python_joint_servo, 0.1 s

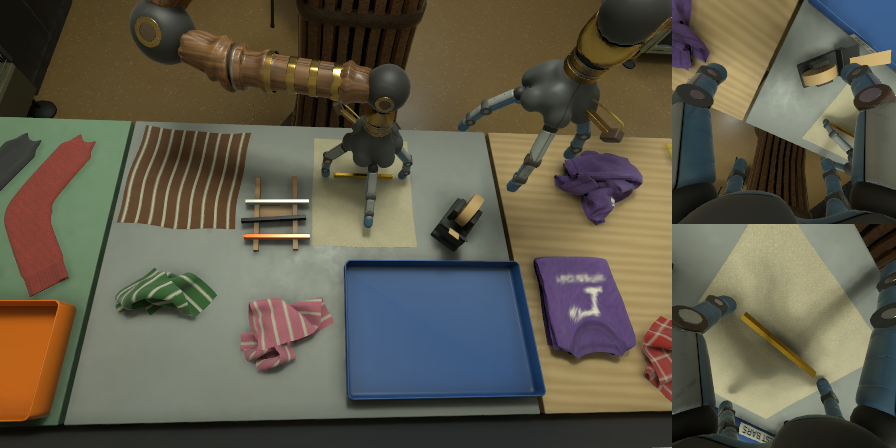R joints 41 42 -111 113 36 -93 -11, 436 4 21, 4 0 -100, 0 100 0, 172, tips 0 -96 179, 145 0 158, 0 96 179, -142 0 161. L joints 78 56 -99 135 59 -108 -141, 460 287 219, 0 -1 -100, 97 -26 0, 195, tips 0 110 179, 110 0 179, 0 -110 179, -110 0 179. Torso joints 478. Base. Camera 890 -125 800, -37 7 -93, 1 100 7
right.servo_j([0.713, 0.731, -1.944, 1.964, 0.634, -1.625, -0.185])
right.gripper.move(0.172)
right.move_thumb(0.000, -0.096, 0.179)
right.move_index(0.145, 0.000, 0.158)
right.move_middle(0.000, 0.096, 0.179)
right.move_ring(-0.142, 0.000, 0.161)
left.servo_j([1.368, 0.970, -1.727, 2.351, 1.029, -1.877, -2.459])
left.gripper.move(0.195)
left.move_thumb(0.000, 0.110, 0.179)
left.move_index(0.110, 0.000, 0.179)
left.move_middle(0.000, -0.110, 0.179)
left.move_ring(-0.110, 0.000, 0.179)
torso.move(0.478)
base.move(0.000, 0.000, 0.000)

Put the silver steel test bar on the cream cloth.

right.servo_j([0.713, 0.733, -1.940, 1.970, 0.637, -1.631, -0.184])
right.move_thumb(0.000, -0.095, 0.179)
right.move_index(0.146, 0.000, 0.158)
right.move_ring(-0.145, 0.000, 0.158)
